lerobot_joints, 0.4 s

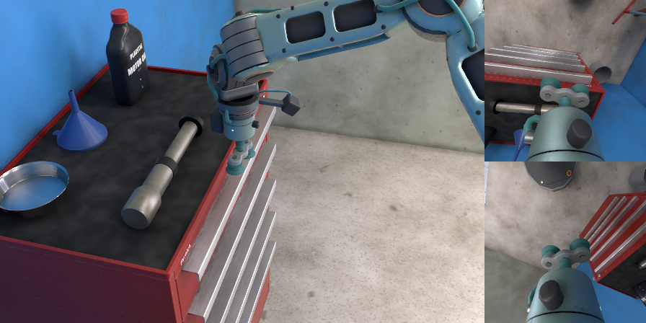R joints 152 -6 58 83 56 -66 2, 457 36 1239, 0 0 -100, 0 100 0, 40. L joints 136 -2 -48 87 -52 -48 43, 549 441 1105, 0 1 -100, -61 79 1, 40. Torso joints 689. Camera -143 787 1712, 70 -35 -62, -48 -88 -4
{"right_j1.pos": 152.2, "right_j2.pos": -6.2, "right_j3.pos": 57.5, "right_j4.pos": 83.4, "right_j5.pos": 56.3, "right_j6.pos": -65.7, "right_j7.pos": 1.6, "right_grip.pos": 100, "left_j1.pos": 135.8, "left_j2.pos": -1.8, "left_j3.pos": -47.8, "left_j4.pos": 86.9, "left_j5.pos": -51.7, "left_j6.pos": -47.8, "left_j7.pos": 43.5, "left_grip.pos": 100, "t1.pos": 688.8}

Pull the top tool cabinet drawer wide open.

{"right_j1.pos": 152.2, "right_j2.pos": -6.2, "right_j3.pos": 57.4, "right_j4.pos": 83.3, "right_j5.pos": 56.3, "right_j6.pos": -65.8, "right_j7.pos": 1.5, "right_grip.pos": 100, "left_j1.pos": 124.7, "left_j2.pos": 2.6, "left_j3.pos": -38.9, "left_j4.pos": 73.4, "left_j5.pos": -45.9, "left_j6.pos": -47.1, "left_j7.pos": 55.3, "left_grip.pos": 100, "t1.pos": 688.2}
